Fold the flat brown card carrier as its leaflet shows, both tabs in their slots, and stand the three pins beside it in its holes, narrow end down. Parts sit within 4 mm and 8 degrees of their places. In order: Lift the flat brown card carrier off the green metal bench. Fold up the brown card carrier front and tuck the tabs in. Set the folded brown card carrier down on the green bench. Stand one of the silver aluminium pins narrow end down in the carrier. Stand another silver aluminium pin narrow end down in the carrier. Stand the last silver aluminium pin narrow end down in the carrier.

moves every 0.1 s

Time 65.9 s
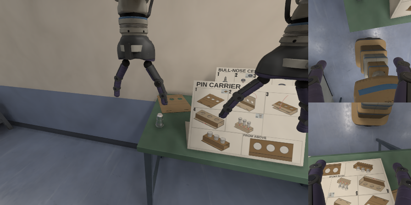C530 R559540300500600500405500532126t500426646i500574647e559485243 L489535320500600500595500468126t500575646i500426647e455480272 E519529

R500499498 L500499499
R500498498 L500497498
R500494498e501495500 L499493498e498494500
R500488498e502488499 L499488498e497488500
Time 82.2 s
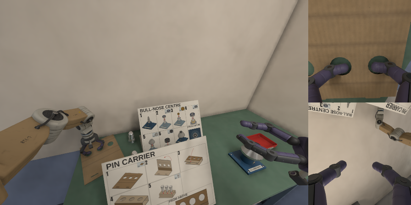C530 R559553304422500562438500422050t500466646i500533646e640541210 L403658367500600500419500442038t500528629i500473630e411562318 E519529

Li500504501
Lt500498501i500504501
Lt500498501i500504501
Lt500503501i500504501
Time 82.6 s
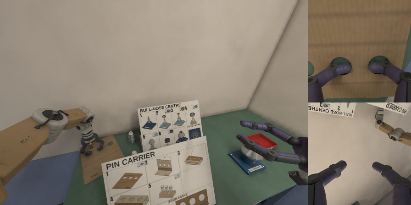C530 R559553304422500562438500422050t500466646i500533646e640541210 L403658367500600500419500442028t500523629i500478630e411562317 E519529

Li500504501
Li500504501
Li500504501
Li500504501
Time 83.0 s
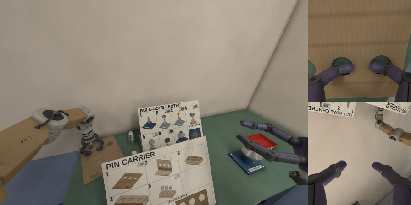C530 R559553304422500562438500422050t500466646i500533646e640541210 L403658367500600500419500442026t500525629i500483630e411562317 E519529

Li500504501
Lt500497500i500501500
Lt500494499i500504498
Lt500493498i500505497
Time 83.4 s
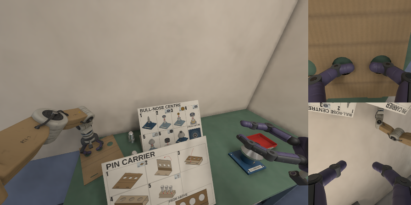C530 R559553304422500562438500422050t500466646i500533646e640541210 L403658367500600500419500442025t500525630i500483630e411562317 E519529

Lt500493498i500508496
Lt500493498i500509496
Li500510496
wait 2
L500495498
L500490497
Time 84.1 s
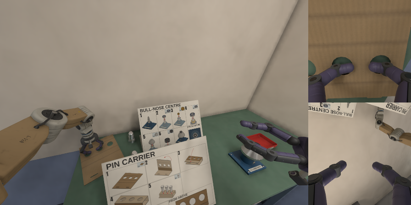C530 R559553304422500562438500422050t500466646i500533646e640541210 L403658367500600500419500442025t500524630i500483630e411561317 E519529

L502481496505501502500t500492497i500512495
L505472495510502506500
L509465495514503508500
L511465495516503509500
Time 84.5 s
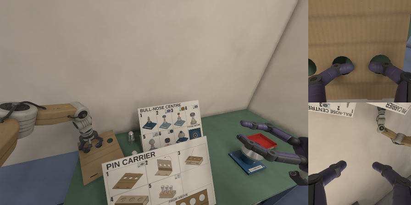C530 R559553304422500562438500422050t500466646i500533646e640541210 L405646366491598515417501444025t500524630i500483631e396551312 E519529

L512466495517504510500e477481486
L511466495517504510500
L510467495517503510500
L509468495517503510500
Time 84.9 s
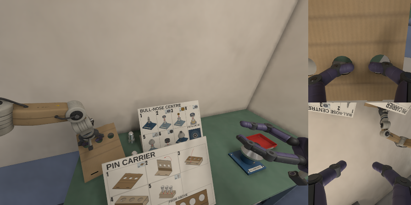C530 R559553304422500562438500422050t500466646i500533646e640541210 L408634365480591537414502448024t500524630i500483631e388545306 E519529

L507470496517504510500
L506471497516503510500
L505473496514503509500
L504477496511502507500
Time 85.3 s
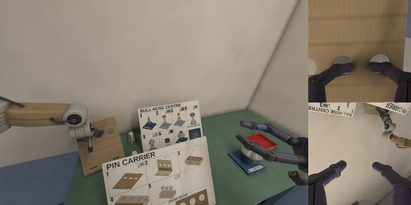C530 R559553304422500562438500422050t500466646i500533646e640541210 L411621364470575559412501453024t500523630i500483631e388543306 E519529

L504481495507501505500e511491507
L504485494e511487507
L504487493501500501500t500494497i500510494e509486505
L504487493e508488504
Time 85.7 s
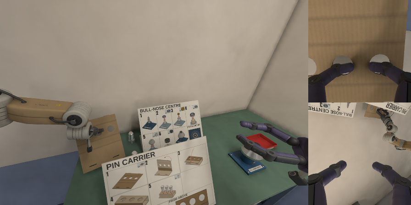C530 R559553304422500562438500422050t500466646i500533646e640541210 L412615362468571563411501454024t500524630i500483631e391539308 E519529

L505484493e510481504
L506481493e513475504
L507476493e516470503
L508472493t500492497i500512494e516466500
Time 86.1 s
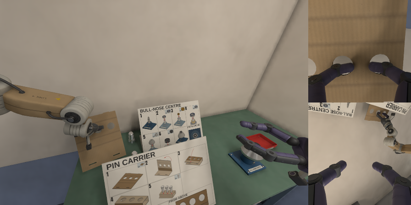C530 R559553304422500562438500422050t500466646i500533646e640541210 L415607360468571563411501454025t500524630i500483631e395529309 E519529

L510468493e517463497
L510464492e517462493
L510464492t500492496e516463490
L511463493e517462487
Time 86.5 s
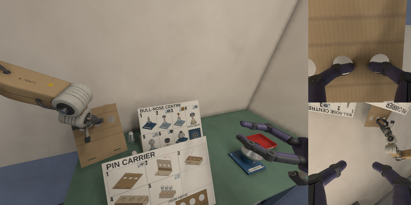C530 R559553304422500562438500422050t500466646i500533646e640541210 L420593357468571563411501454024t500524631i500483631e401514306 E519529

L512463493e518461483
L512462493e515466482
L514464493500502500500e509475483
L517464494500504500500
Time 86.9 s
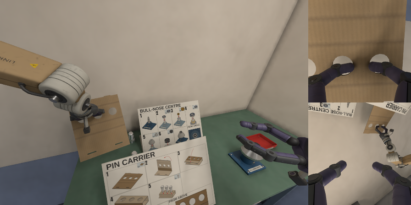C530 R559553304422500562438500422050t500466646i500533646e640541211 L425578355469571564410501456024t500524631i500483631e406500299 E519529

L522465494500506500500
L526464495500509500500
L530464495500512500500
L532465496500513500500
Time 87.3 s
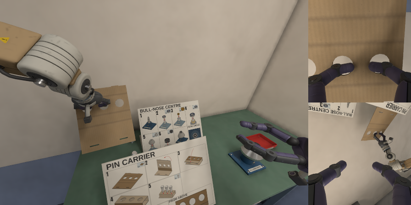C530 R559553304422500562438500422050t500466646i500533646e640541211 L437563353478571567405500469024t500524631i500483631e407493292 E519529

L532466496500513500500
L532466496500513499500e505488486
L532465495500513499500e506488486
L531466495500513500500e507490488
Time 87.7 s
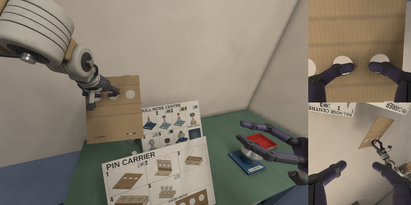C530 R559553304422500562438500422050t500466646i500533646e640541211 L451549352491571570401500487024t500524631i500483631e409488286 E519529

L531466495500513500500
L532465496500513500500
L531466496500513499500
L531466496500513499500
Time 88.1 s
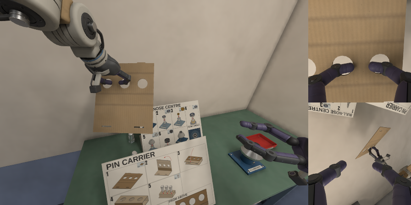C530 R559553304422500562438500422050t500466646i500533646e640541211 L463537351502571570400500503024t500524631i500483631e412484282 E519529

L532468495500513499500
L533473494501513500500
L535481493501514500500
L538488491500515499500
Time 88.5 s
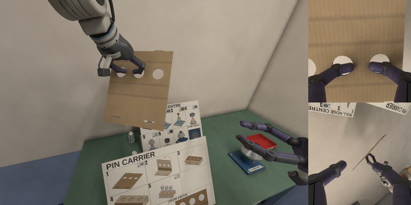C530 R559553304422500562438500422050t500466646i500533646e640541211 L480526348517571568403500525024t500524631i500483631e418482280 E519529

L541496490500515499500
L543501489500515499500
L543503488501515500500
L542504488500515499500e517506515
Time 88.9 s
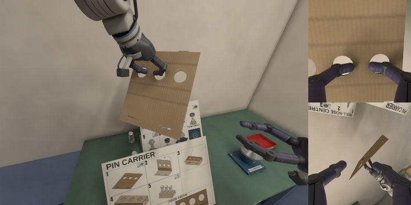C530 R559553304422500562438500422050t500466646i500533646e640541211 L499526344531571563411500545024t500524631i500483631e424482283 E519529

L542504489500516499500
L540504490500515499500
L530502492500511499500
L519501494500507499500
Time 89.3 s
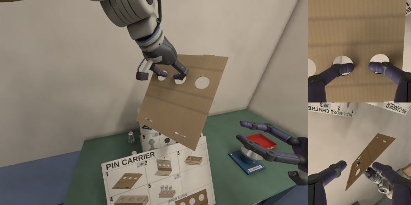C530 R559553304422500562438500422050t500466646i500533646e640541211 L514528341542571556419500559024t500524631i500483631e431484288 E519529

L508500496
L501499498500502500500
L498499499500501500500
hold
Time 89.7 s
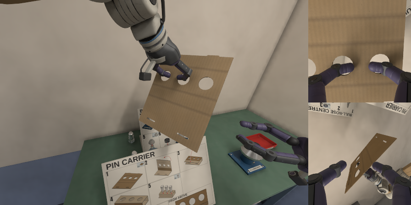C530 R559553304422500562438500422050t500466646i500533646e640541211 L517528340544571555422500562024t500524631i500483631e432484289 E519529

Rt500505500i500495500 L498499499
R496498499499500501500
R493497498496500503500t500505500i500495500
R487495498492500506500t500505500i500495500
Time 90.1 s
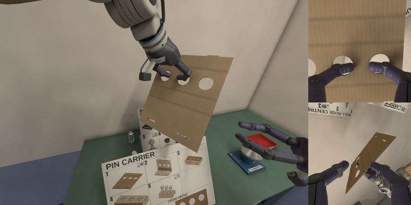C530 R558553304422500562438497422041t500471646i500528646e640541211 L517528340544571555422501562024t500524631i500483631e432484289 E519529

R483494498489500509500t500501500i500499500
R480494497487500510500t500507498i500489497e498493512
R480494497486501510500t500502500i500498500
R480493496486501511500t500507499i500490498
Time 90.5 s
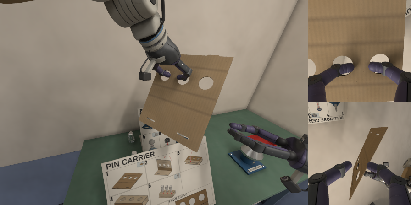C530 R550550303422501563440471426029t500476645i500522645e639538215 L517528340544571555422501562024t500524631i500483631e432484289 E519529

R479493496486500511500t500498501i500502501
R479493497486500511500t500498501i500503501 Li500511495
R479494498487500510500t500497501
R480495501489501508500
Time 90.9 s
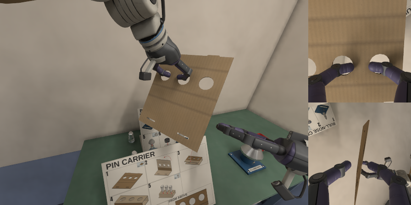C530 R543548302422501563445451433031t500475646i500523646e638536221 L517528340544571555422501562024t500524631i500483631e433484289 E519529

R480496504492501506500
R481497508496500503500
R482498511
R486499509
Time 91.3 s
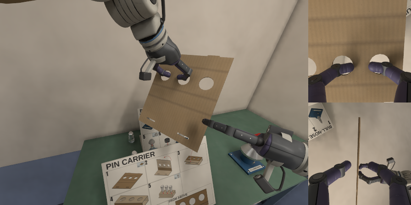C530 R535548306422502563448443437032t500475646i500524646e635534230 L517528340544571555422501562024t500523631i500483631e433484289 E519529

R491499506e495496513
Re497496506
R497498499
hold
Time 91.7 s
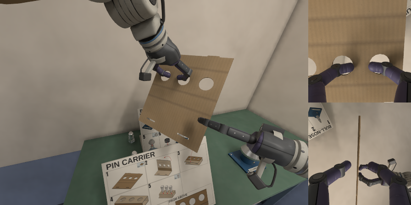C530 R533548307422502563448443437032t500475646i500524646e634533233 L517528340544571555422501562024t500523631i500483631e433484289 E519529

Rt500505500i500495500
hold
Rt500505500
R499499499t500505500i500495500
Rt500505500i500496500
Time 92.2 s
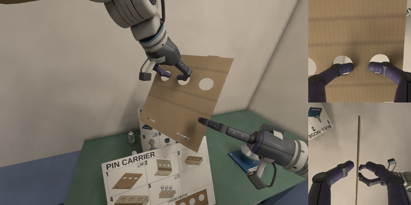C530 R533548307422502563448443437021t500481646i500519646e634533233 L517528340544571555422501562024t500523631i500483631e433484289 E519529

Rt500505500i500495500
Rt500505500i500495500
Rt500505500i500495500
Rt500505500i500495500
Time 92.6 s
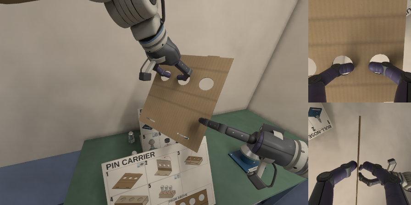C530 R533548307422502563448443437009t500488646i500513646e634533233 L517528340544571555422501562024t500524631i500483631e433484289 E519529

Rt500505500i500495500
Rt500505500i500495500
Rt500505500i500495500
Rt500502499i500498499
Rt500510494i500485492
Rt500519488i500472482
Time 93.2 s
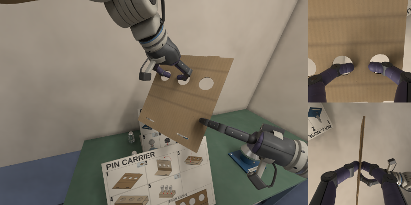C530 R533548307422502563448443437000t500493646i500508646e634533233 L517528340544571555422501562024t500524631i500483631e433484289 E519529

Rt500525484i500464475
Ri500465477
Ri500466477 Lt500494497i500508496
Lt500498499i500503499
Lt500501500i500499500
Lt500504500i500497500
Lt500506500i500494500
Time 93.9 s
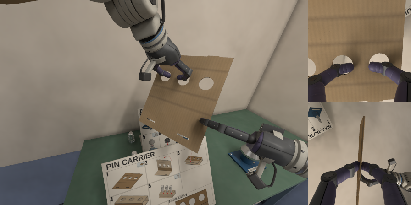C530 R533548307422502563448443437000t500494645i500507645e634533233 L517528340544571555422501562026t500525631i500482631e433484289 E519529

Lt500506500i500489500
Lt500502499i500492499
hold
L498498498
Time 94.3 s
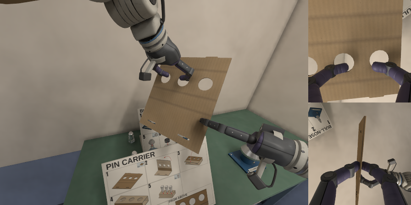C530 R533548307422502563448443437000t500494645i500507645e634533233 L517528340544571555422501562040t500529630i500473631e433484289 E519529

L496496496
L493493494
L486489491
L478484490
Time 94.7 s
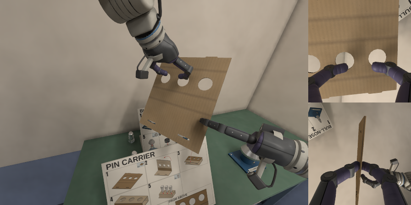C530 R533548307422502563448443437000t500494645i500507645e633533233 L515527339544571555422501562040t500529630i500472630e430483287 E519529

L469481492
L465481495
L471485497
L481490497
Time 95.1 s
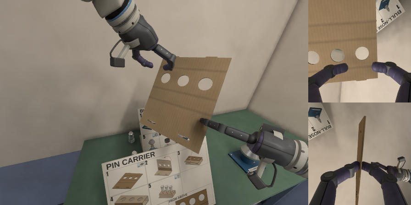C530 R533548307422502563448443437000t500494645i500507645e634533233 L502519336545571555422501562040t500529630i500472630e420483284 E519529

L491494498
R500499499500500501500
hold
L499499499
